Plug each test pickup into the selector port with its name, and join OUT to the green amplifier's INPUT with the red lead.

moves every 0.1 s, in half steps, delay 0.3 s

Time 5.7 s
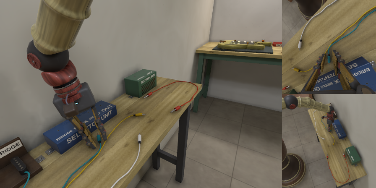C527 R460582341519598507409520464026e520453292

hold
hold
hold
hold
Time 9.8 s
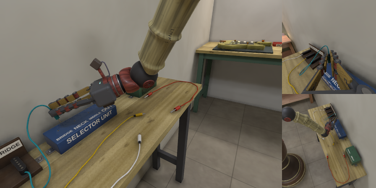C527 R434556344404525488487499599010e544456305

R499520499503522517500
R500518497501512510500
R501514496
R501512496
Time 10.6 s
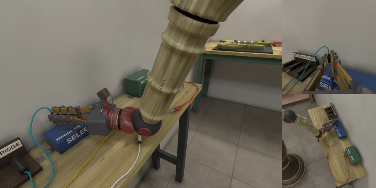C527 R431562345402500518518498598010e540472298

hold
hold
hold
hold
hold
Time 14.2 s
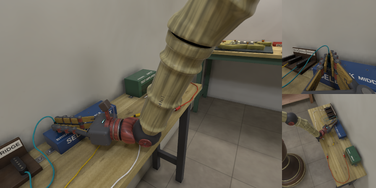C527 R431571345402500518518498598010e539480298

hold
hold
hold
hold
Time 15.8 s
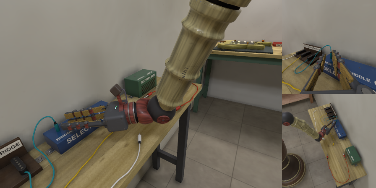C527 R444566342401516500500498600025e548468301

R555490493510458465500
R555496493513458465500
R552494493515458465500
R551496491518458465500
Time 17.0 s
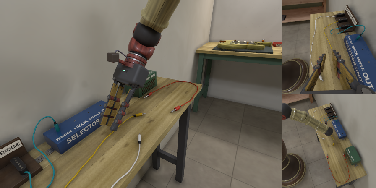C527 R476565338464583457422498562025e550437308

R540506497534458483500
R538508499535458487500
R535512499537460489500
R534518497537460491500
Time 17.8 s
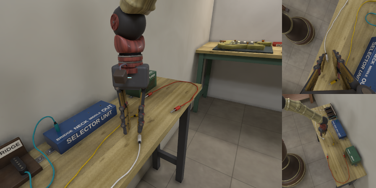C527 R491571338498600492401499511025e547428294

R506512500507492499500
hold
R501498496500500500500
hold
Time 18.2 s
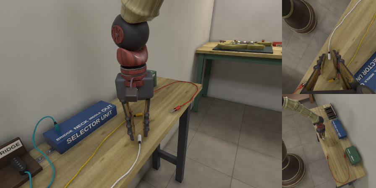C527 R493575339500600503400500499025e546428291

R503496497
hold
hold
hold
hold
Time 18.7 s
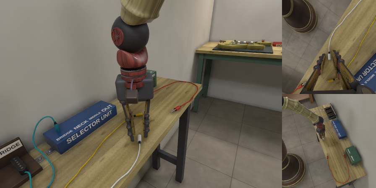C527 R494576338500600502400500499025e546428291

hold
R500496497
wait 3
R500502497
R500510497
R501518499
R501522499
R501520499
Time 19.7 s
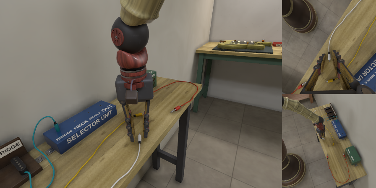C527 R493577338500600502400500499025e546429291

R501518499
R501514499
R501508499
R501502499
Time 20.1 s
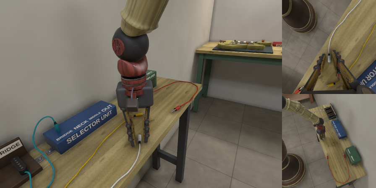C527 R493581338500600502400500499025e545431292

hold
Re500512494
R501500499500500500475
hold
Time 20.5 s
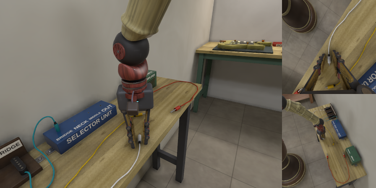C527 R493583339500600502400500499025e544433293

hold
R503500497503500500500
hold
R503498497
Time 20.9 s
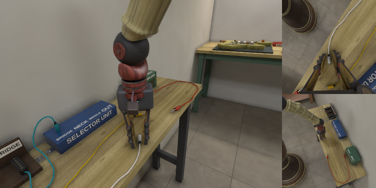C527 R493583339500600502400500499025e544434293

R503498497
hold
hold
hold
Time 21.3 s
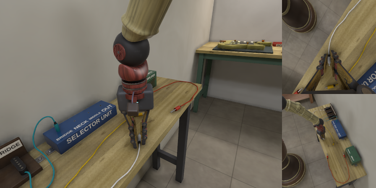C527 R493583338500600503400500499011e544433293

hold
hold
hold
hold
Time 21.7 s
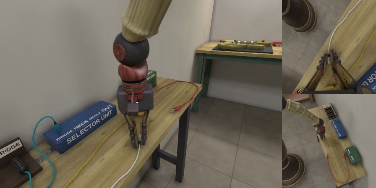C527 R493583338500600503400500499010e544434293

R499490499497502500500
R496480499494506500500
R487468501484516501500
R483462503477526503500
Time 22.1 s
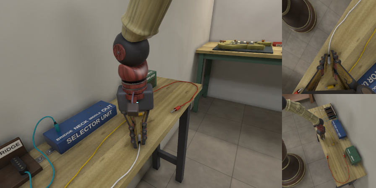C527 R493583338500600502400500500010e544433293

R475460506470534504500
R470462507467538504500
R465464507466540509500
R463466509466540511500
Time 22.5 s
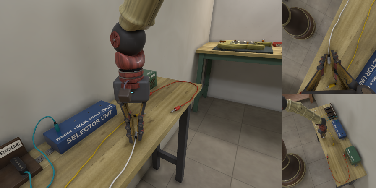C527 R490578339498600491401499513010e545433295

R460468509468542516500
R460472509469542517500
R459474510470542518500
R456474510472540520500
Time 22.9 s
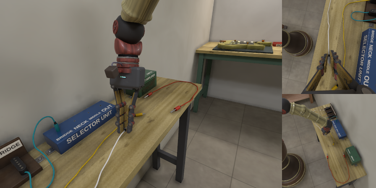C527 R483571341487595470408500539010e545435303

R456474510473540524500
R456478510475540526500
R458480511476542527500
R456480513477542528500
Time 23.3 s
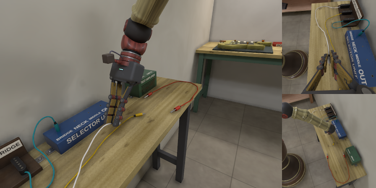C527 R474566344465584459423500564010e548439309

R456480513480542531500
R456480513483542531500
R456482513486542531500
R458484514487542533500
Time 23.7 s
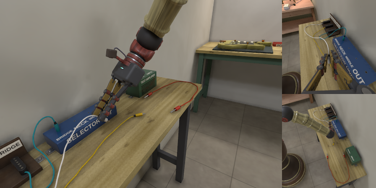C527 R465562346439568460444499583010e552443312

R458486514489542534500
R458488514492542534500
R459490513496542535500
R463492511497542537500
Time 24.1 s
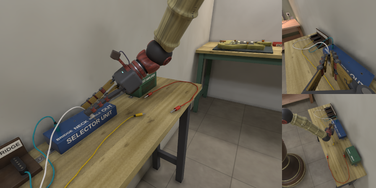C527 R454559350414546477473499596010e554448311

R465496513499542535500
R466500511501540535500
R470504510503538531500
R476508507504534527500
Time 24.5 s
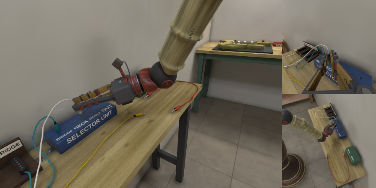C527 R447557353403525499498498600010e553454307

R484512504504524518500
R494516500503514511500
R500512500
R501510499
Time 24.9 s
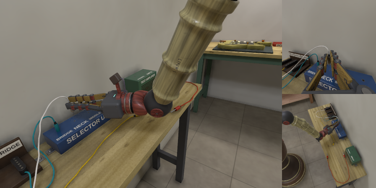C527 R440559356403505523523498597010e548465301

R500506497
R501504496
hold
hold
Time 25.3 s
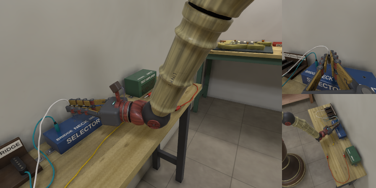C527 R440562357404502526526498596010e546471299

R501498499
hold
Re506514489
hold
R501494496
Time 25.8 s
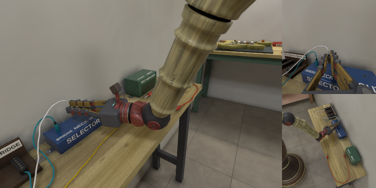C527 R440563356404502526526498596010e545472300

hold
hold
hold
R501500499
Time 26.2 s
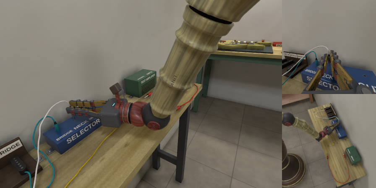C527 R440563356404502527526498596010e546473299

R501502499501500501500
R501506499
R501510499
R500514497
R501514496
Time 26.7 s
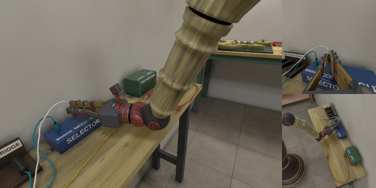C527 R440564356404502526526498596010e546474299

R503514494
R506520492499500496500e499520499
R506528492497500494500
R508536489497500492500
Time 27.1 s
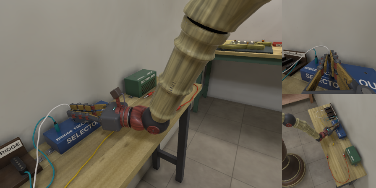C527 R440567357404501527527498596010e545477300

R510540487
R510546487496500490500
R510542487
hold
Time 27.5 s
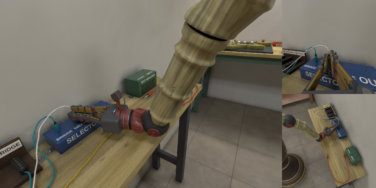C527 R440568357404501527527497596010e545479299

hold
hold
R508524489496500493500
R506516492497500497500
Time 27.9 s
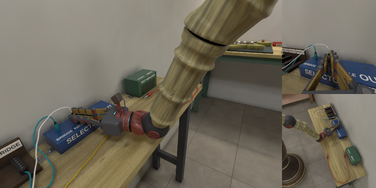C527 R440570357404501527527497596010e545481300

R503506494499500499500
R501500496499500501500
R501496496
R501494496
hold
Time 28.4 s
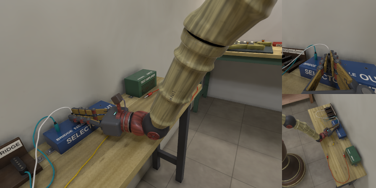C527 R440571357404501527527498596010e545481300

hold
R501494496500498500515
hold
hold
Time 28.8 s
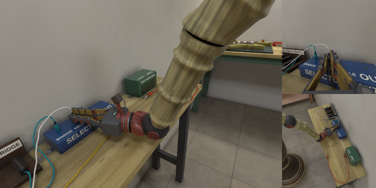C527 R439571357404501527527498596010e545480299

hold
R501496499
hold
hold
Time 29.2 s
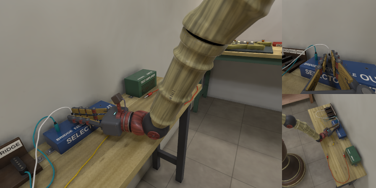C527 R439570356404501526526498596024e545480300

hold
R510490496500500497500
R521486496500498494500
R541476496497494486500
R559474497493490476500
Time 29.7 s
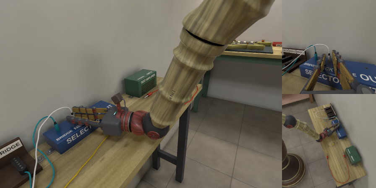C527 R439570357404501526526498596025e545480300

R566470501493488465500
R568478506491484455500
R565482511491482452500
R561486515493482451500
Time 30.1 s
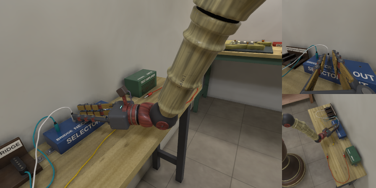C527 R447567356403510523523498597025e550469301

R558492518494482449500
R554494523496482448500
R552498524498482448500
R550500524500482449500
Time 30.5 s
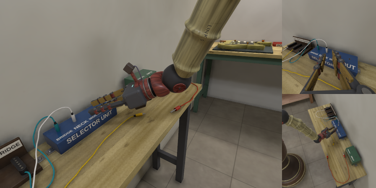C527 R460564358410541511512499599025e558449304

R548500525501482448500
R547502524503482449500
R545506525506482449500
R544510524507482448500
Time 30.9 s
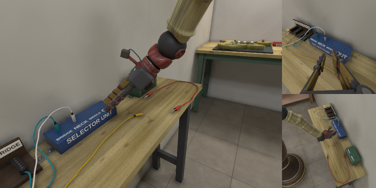C527 R472564363432573499498500600025e557432310

R541512527508484449500
R538516527510484450500
R535522524511484452500
R531524523513484453500
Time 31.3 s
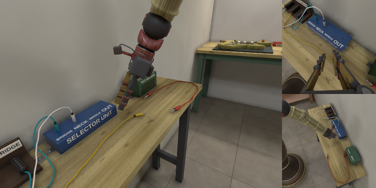C527 R481566368462592494485500599025e550428313

R523524517511488463500
R517524511508492475500
R510518504506494486500
R506510500
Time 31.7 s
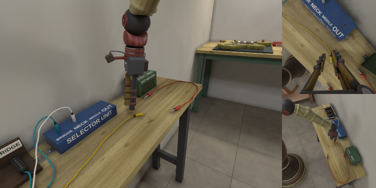C527 R488571373493600498474500597025e542434314

hold
R503498497501500499500
hold
hold
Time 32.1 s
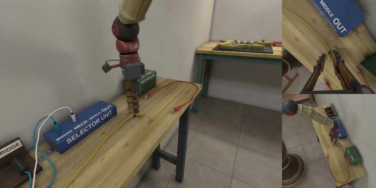C527 R489575375502600501471500596025e540436314

R501504499
R501510499
R503518497500502500500
R501522499
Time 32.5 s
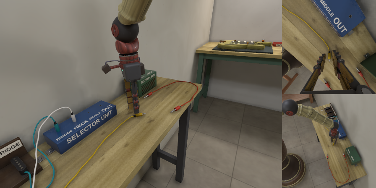C527 R489575375502600501471500596025e540437314

R501522499
R504520499500500500500
R503514497
R503508497
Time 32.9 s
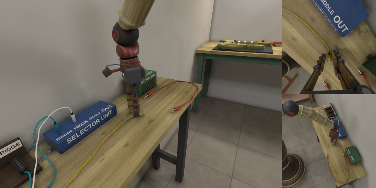C527 R489580375503600501472500596025e539441315

R500502497
hold
hold
R501502496499500499475
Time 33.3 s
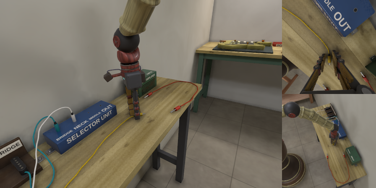C527 R490583375503600501472500596025e539442316

hold
hold
R501502496
hold
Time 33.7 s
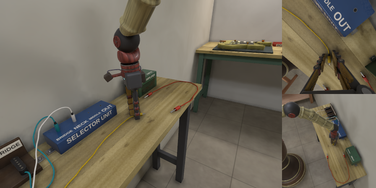C527 R490583375503600501472500596025e539443316

hold
hold
hold
hold
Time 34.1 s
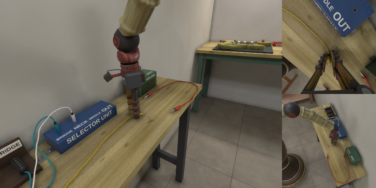C527 R489583375503600501472500596013e539443316

hold
hold
hold
hold
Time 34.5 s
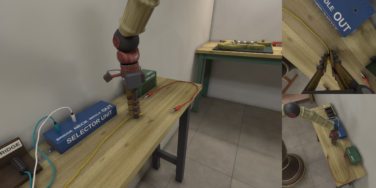C527 R489583375503600501472500596010e539443316

hold
R501490496499502504500
R496480496499504510500
R486462494496508521500
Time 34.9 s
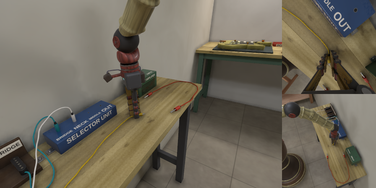C527 R489583375503600501472500596010e539443316

R477450492492512531500
R467446490490516541500
R460450489490518547500
R455456489492520551500
